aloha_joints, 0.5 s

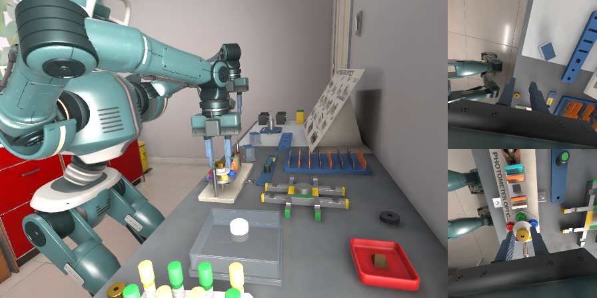R joints 116 22 -111 101 -67 76 155, 429 -58 79, 0 0 -100, 100 10 0, 32. L joints 123 68 -104 116 -71 101 -42, 372 303 147, -1 0 -100, 100 0 -1, 30. Torso joints 251. Base. Camera 633 -615 290, -31 91 -29, 95 30 -8
[2.153, 1.190, -1.808, 2.029, -1.240, 1.754, -0.730, 0.27, 2.032, 0.390, -1.938, 1.756, -1.175, 1.331, 2.712, 0.29, 0.251, 0.000, 0.000, 0.000]

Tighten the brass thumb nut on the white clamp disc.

[2.154, 1.189, -1.807, 2.028, -1.239, 1.756, -0.729, 0.27, 1.954, 0.421, -1.838, 1.761, -1.244, 1.400, 1.763, 0.29, 0.250, 0.000, 0.000, 0.000]
